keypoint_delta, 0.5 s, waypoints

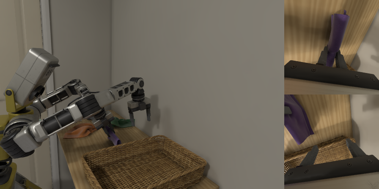R 7 350 959, 14 99 8, 86 -16 47, 85. L -161 447 1010, 41 89 22, 78 -46 43, 23. Base. Camera 532, 1 21 98, 100 -4 0

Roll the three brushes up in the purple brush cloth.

R505490504492496493493504493 L492506496532463519548473528 B500500500
